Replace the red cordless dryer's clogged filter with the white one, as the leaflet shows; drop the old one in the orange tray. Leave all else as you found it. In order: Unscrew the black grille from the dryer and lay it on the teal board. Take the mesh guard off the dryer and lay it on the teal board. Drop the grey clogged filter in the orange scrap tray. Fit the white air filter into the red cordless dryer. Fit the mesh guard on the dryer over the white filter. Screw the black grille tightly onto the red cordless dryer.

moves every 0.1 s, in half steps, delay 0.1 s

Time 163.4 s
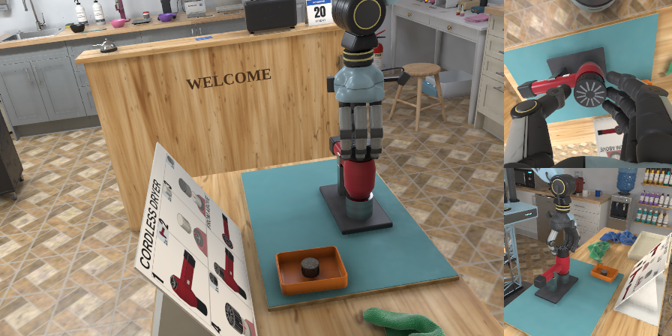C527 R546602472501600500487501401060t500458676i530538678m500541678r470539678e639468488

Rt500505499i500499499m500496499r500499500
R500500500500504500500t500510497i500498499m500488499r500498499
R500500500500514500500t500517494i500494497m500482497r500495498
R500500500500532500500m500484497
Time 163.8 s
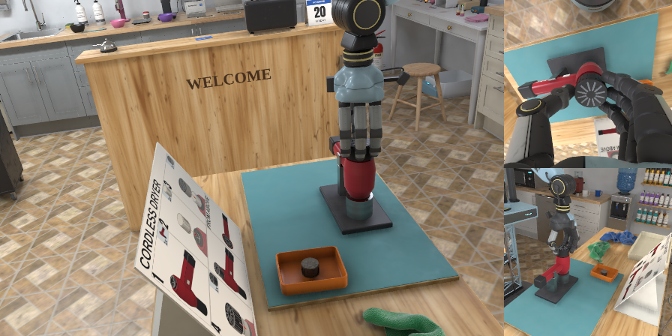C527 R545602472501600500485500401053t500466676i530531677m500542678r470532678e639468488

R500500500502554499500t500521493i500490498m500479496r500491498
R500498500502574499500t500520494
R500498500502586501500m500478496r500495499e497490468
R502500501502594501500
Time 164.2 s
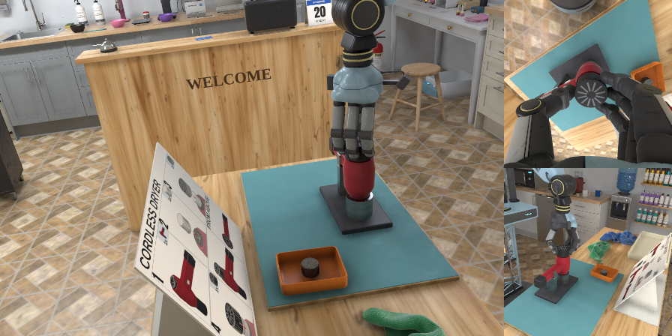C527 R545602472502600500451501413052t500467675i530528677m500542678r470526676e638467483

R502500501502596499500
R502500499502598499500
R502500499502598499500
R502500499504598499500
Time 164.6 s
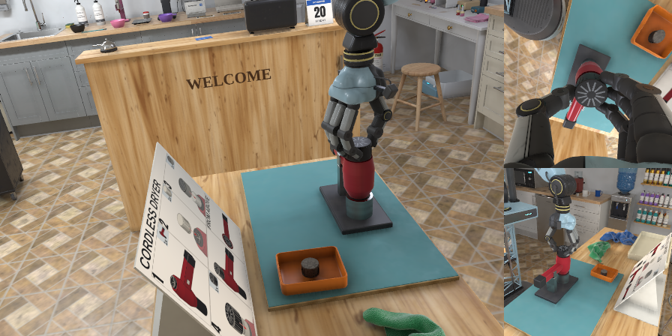C527 R546602471501600500406501465051t500467675i530528677m500542678r470525676e638465475

R502500499504596499500
R502500501502596501500
R502500501502598501500
R501500502502598499500e495496468
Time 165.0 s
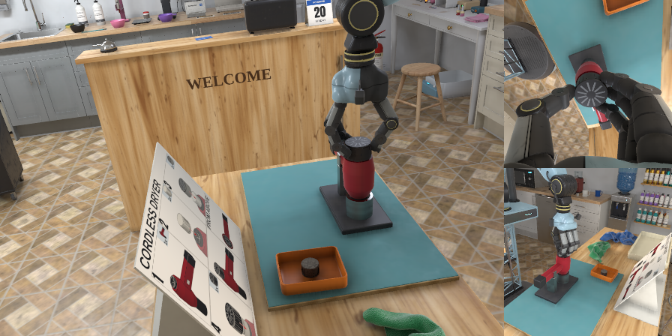C527 R546602471501600500406501534051t500467675i530528677m500541678r470525676e637463467

R498502501502598499500
R500502500504596499500
R500502500504596499500
R498502501504598501500
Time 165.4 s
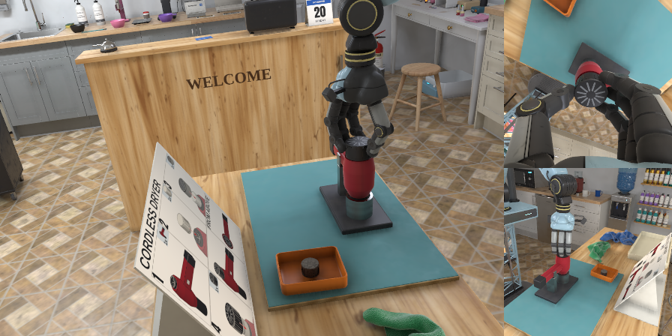C527 R546602470501600500452501588051t500467675i530527677m500541678r470525676e636462460

R498502501502592501500
R499502502502582499500e493502477
R499502502502568499500
R499502502504556499500
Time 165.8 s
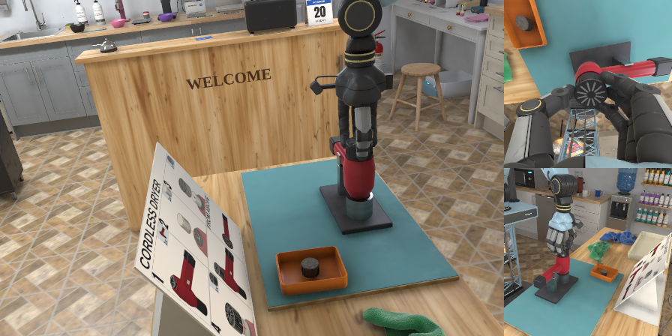C527 R546602470501600499516500599051t500467675i530527677m500541678r470525676e634463453

R501502502502542499500
R501502502502530499500
R501500504502522499500
R501500504502518499500
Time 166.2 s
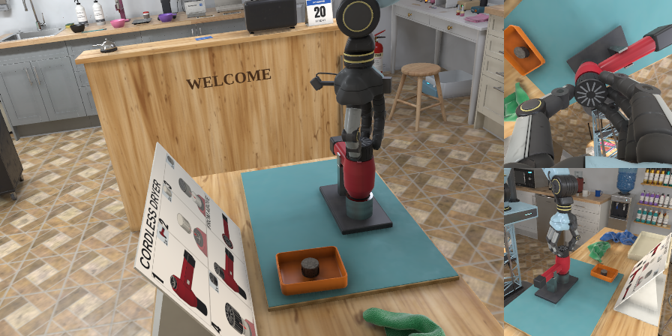C527 R545602469501600500547500588051t500466675i530527677m500541678r470525676e634463450

R501500504502514499500
R501500504502510499500
R501500504502508499500
hold
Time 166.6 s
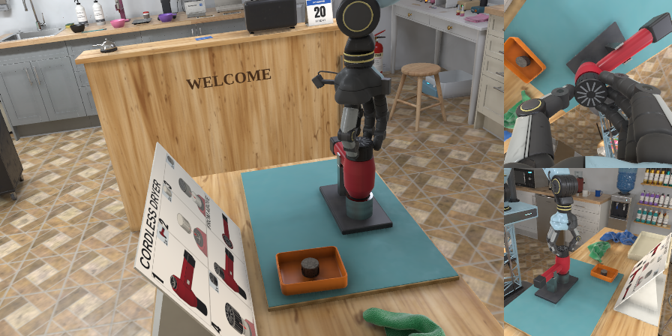C527 R545602470501600500556500583051t500467675i530527677m500541678r470525676e633463448

R503500503501502498500
R503500503501502498500
R501502502500504500500
hold
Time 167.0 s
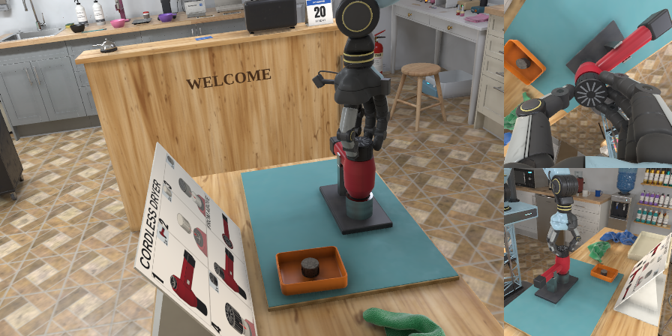C527 R545602470501600500559499581051t500467675i530527677m500541678r470525676e633463448

R501500504502502499500
R501500502501502498500
R501500502501504498500
hold
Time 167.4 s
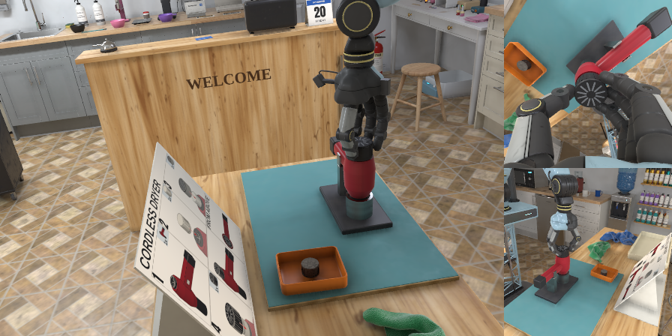C527 R545602470501600500561500579051t500467675i530527677m500541678r470525676e633463448

R503500503502504499500
hold
R500500500500498500500
hold
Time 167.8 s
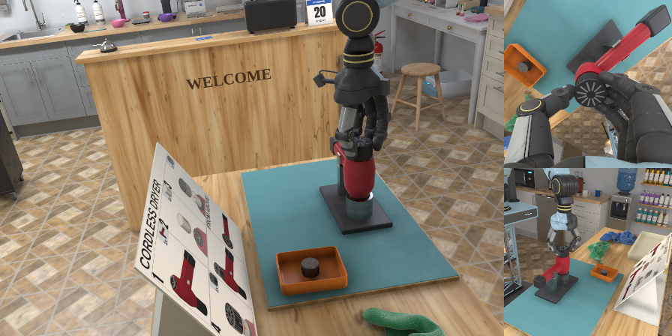C527 R545602470501600500563499578051t500467675i530527677m500541678r470525676e633463447

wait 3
Rt500511497i500497499m500489498r500499499
Rt500501500i500499500m500499500r500499500
Rt500499500i500501500m500501500r500501500
hold
Rt500499500i500501500m500501500r500502500
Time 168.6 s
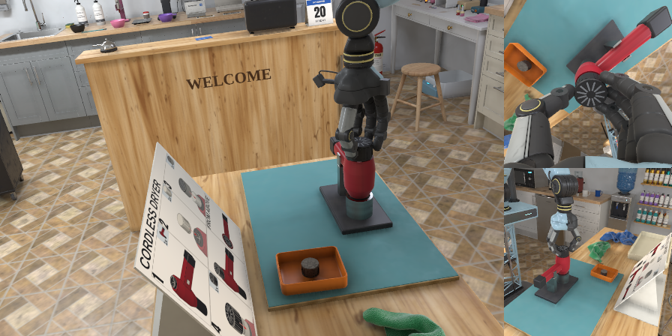C527 R545602470501600500562500579055t500465675i530528677m500543679r470525676e633463448

Ri500502500m500501500r500502500
Rt500497500i500504500m500504500r500505500
Rm500503500
Rt500497500m500501500
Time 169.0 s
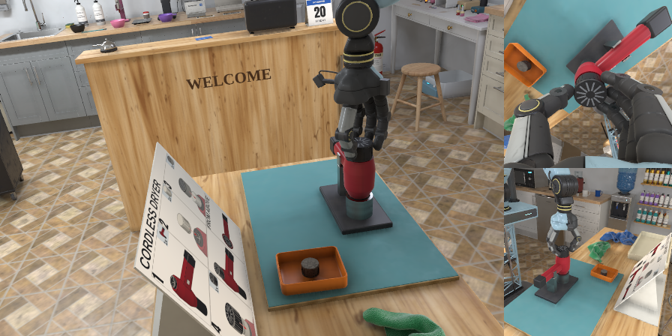C527 R545602470501600500562499579059t500462675i530531677m500545679r470529676e633463447

Rt500499500i500503500m500498500r500503501
R500490500t500497500i500507500m500500499r500508501
R500474500t500493500i500510500m500504499r500512501
R502452499t500496501i500506501m500502500r500508501
R504432499t500494501i500506501m500504501r500507501
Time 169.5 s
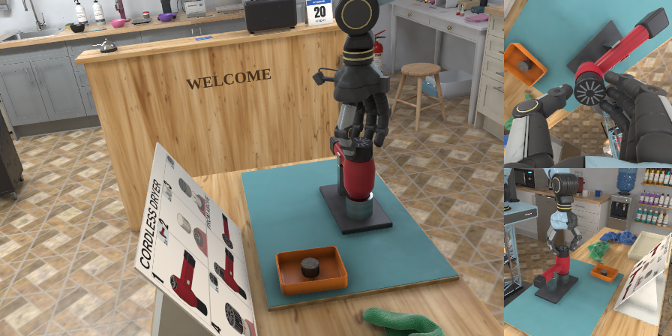C527 R545600470501600500562499579063t500459675i530538677m500545678r470537677e634462447

R512416499t500493500i500507500m500506500r500508500
R526406496t500490500i500510500m500509500r500510500
R534414496t500489500i500511500m500511500r500511500
R532438495t500491500i500509500r500508500
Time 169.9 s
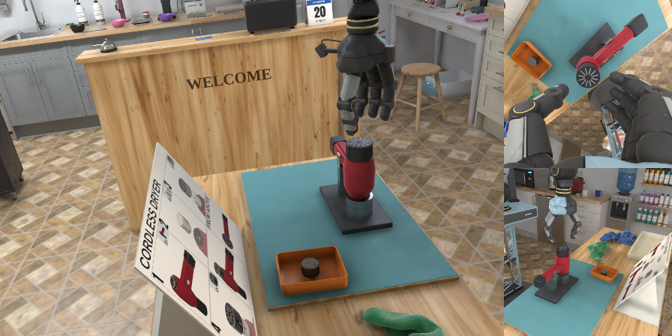C527 R548584469501600500562500579078t500451676i530547678m500552678r470547678e644456446

R520468496i500505500m500503500r500505500
R508490498m500499500
hold
Rm500497500
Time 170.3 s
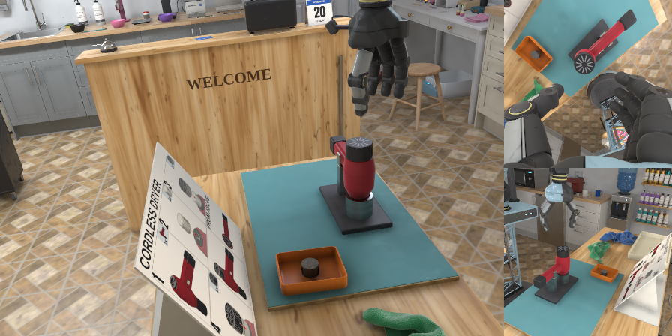C527 R552575468501600500562500579093t500443676i530555678m500559678r470555678e652453446

hold
hold
hold
hold
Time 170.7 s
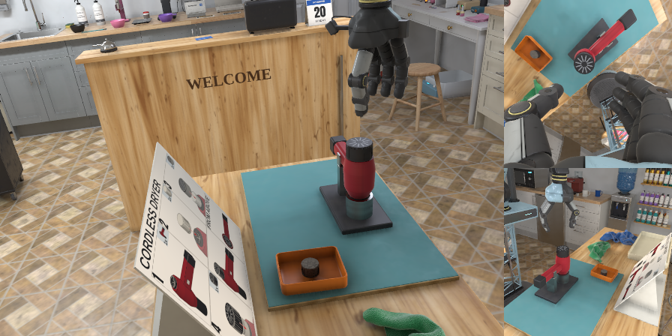C527 R552575468501600500562499579091t500443676i530555678m500556678r470555678e652453446

hold
hold
hold
